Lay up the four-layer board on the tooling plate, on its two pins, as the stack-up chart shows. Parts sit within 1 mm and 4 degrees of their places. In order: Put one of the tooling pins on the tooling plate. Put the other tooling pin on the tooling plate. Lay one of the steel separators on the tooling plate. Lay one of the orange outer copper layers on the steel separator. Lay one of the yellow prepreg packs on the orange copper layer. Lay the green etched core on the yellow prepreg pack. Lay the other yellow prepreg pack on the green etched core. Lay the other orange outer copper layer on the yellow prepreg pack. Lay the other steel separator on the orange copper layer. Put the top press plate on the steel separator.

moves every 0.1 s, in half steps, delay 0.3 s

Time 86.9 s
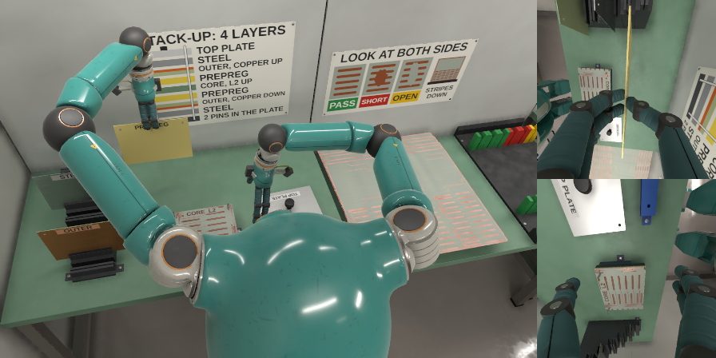C548 R498731438483598496521500402126t500425646i512574647m488574647e581684451 L427693469501599489479511597000t500506645i512492646m488492646e407638403

L562572423465500491500
L561572425465500491500
L558572436461498490500
L553574466451498489500e541560563
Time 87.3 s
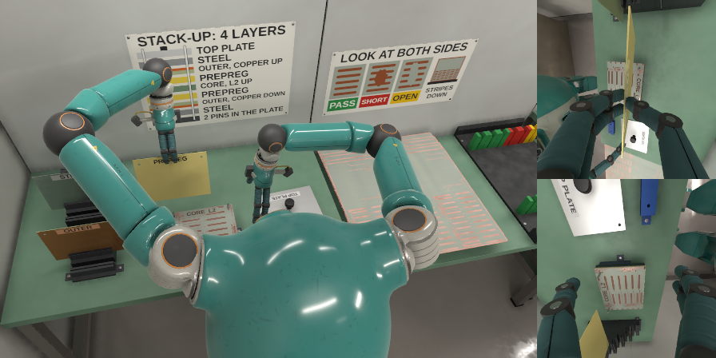C548 R498731438483598497521500402126t500425646i512574647m488574647e581684451 L441708451507593465480536591000t500506645i512492646m488492647e406642405

L544570495447500488500
L532556512455500490500
L519538512469500492500
L508516507487500496500
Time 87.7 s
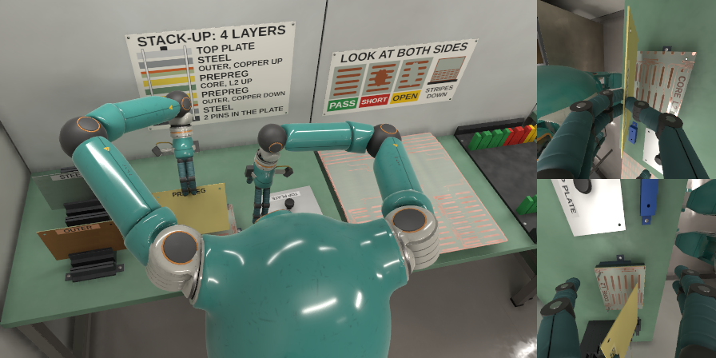C548 R498731438483598497521500402126t500425646i512574647m488574647e581684451 L454724437513577438483564575000t500506645i512492647m488492647e410653414

hold
L500500500
hold
hold
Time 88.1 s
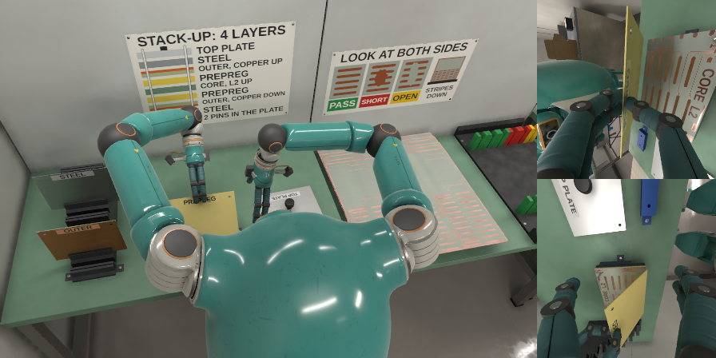C548 R498731438483598497521500402126t500425646i512574647m488574647e581684451 L459732439517559421488581557000t500506645i512492647m488492647e420666424

Li500511495m500511495
hold
hold
L497514501
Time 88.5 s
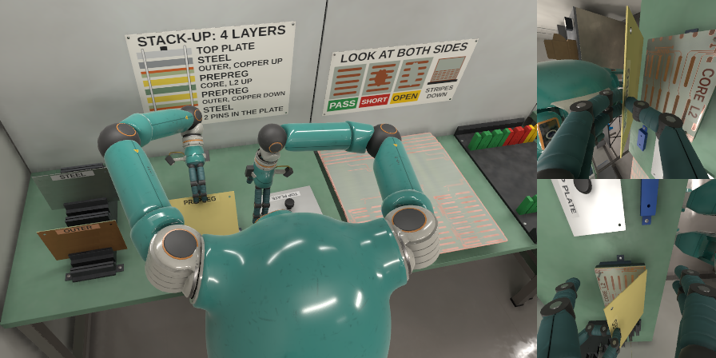C548 R498731438483598496521500402126t500425646i512574647m488574647e581684451 L459733439517559421488581558000t500506645i512492647m488492647e420666424

L496532507498498499500
L494540519
L492540533
L493544536
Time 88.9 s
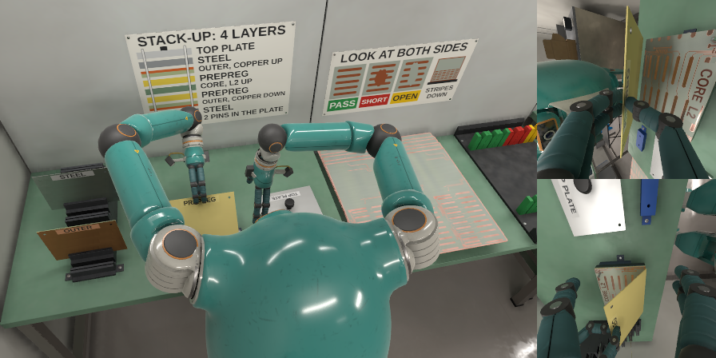C548 R498731438483598497521500402126t500425646i512574647m488574647e581684451 L458735439517559421487581558000t500506645i512492647m488492647e420667424

L492548531
L494550527
L494548525
L496544520
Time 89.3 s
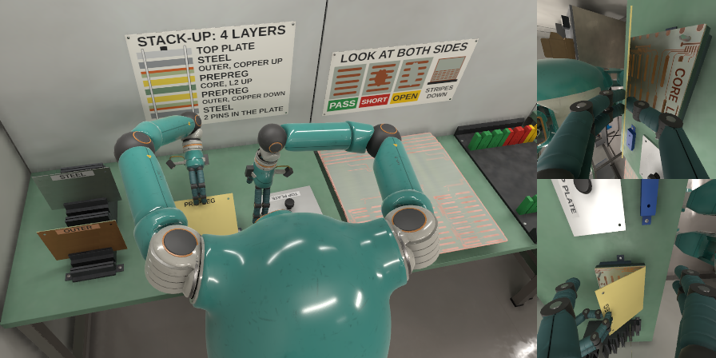C548 R498731438483598497521500402126t500425646i512574647m488574647e581684451 L457744446518558421487581557000t500506645i512492646m488492646e426676428

L498538512
L500522506
hold
hold
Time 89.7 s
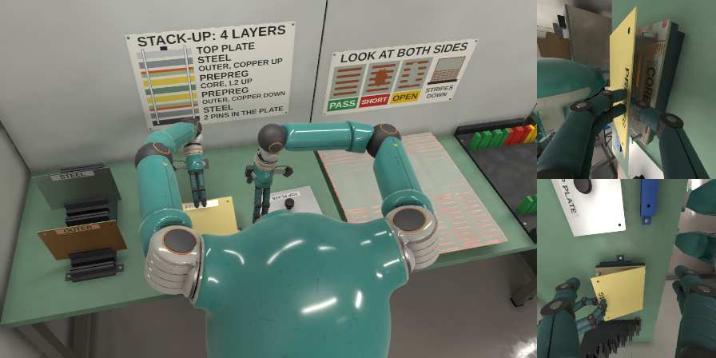C548 R498731438483598497521500402126t500425646i512574647m488574647e581684451 L455754451518558421487581557000t500507646i512493646m488493646e435687430

hold
hold
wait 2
L499504502
L499508502
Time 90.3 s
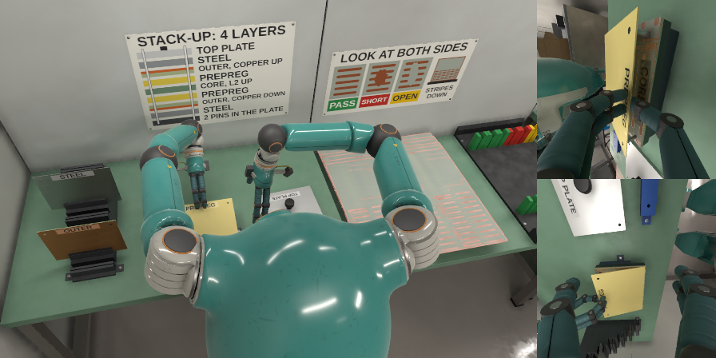C548 R498731438483598496521500402126t500425646i512574647m488574647e581684451 L455756451518558421487581557000t500508646i512493646m488493646e437690431

L499512502
L500514500i500509496m500509495
L500510500
hold
hold
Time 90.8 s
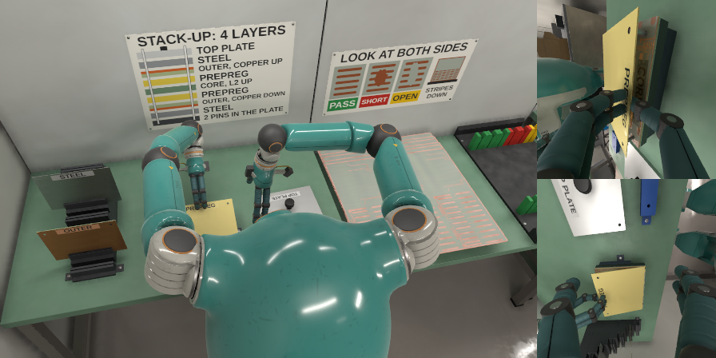C548 R498731438483598496521500402126t500425646i512574647m488574647e581684451 L455757452518558421487581557000t500508646i512493646m488493646e439691431

L500498500t500490496i500507498m500507498
Lt500497499i500502499m500502499
L499498502t500501500i500499500m500499500
L499496502502500501500t500502500i500498500m500498500
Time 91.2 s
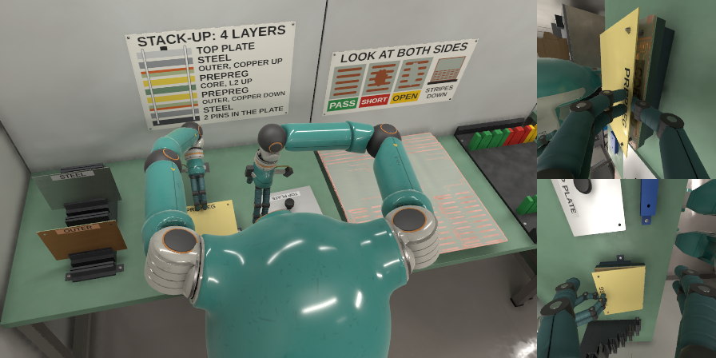C548 R498731438483598497521500402126t500425646i512574647m488574647e581684451 L455759452518558421487581557000t500508646i512493646m488493645e440692431

L499496504504500501500t500503499i500497500m500497500
L498496508506500500500t500503499i500495500m500496500
L496498511508500500500t500506499i500495500m500495500
L498500514510500503500
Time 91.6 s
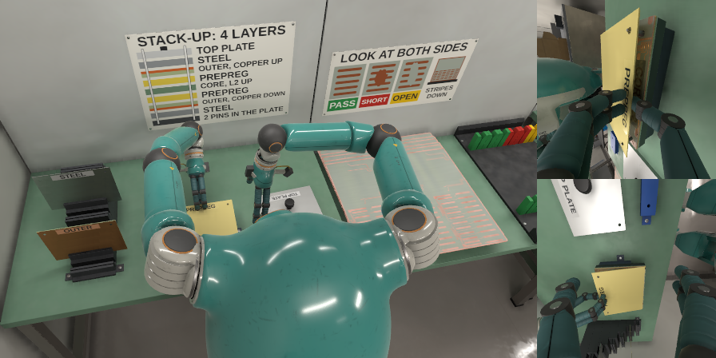C548 R498731438483598496521500402126t500425646i512574647m488574647e581685451 L455758452518559421487581558003t500511647i512491646m488491646e439692431

L497498518513500504500m500498501
L496488520518500503500t500501500m500499501
L494462511522500505500t500499500
L490438497525500506500e431400478
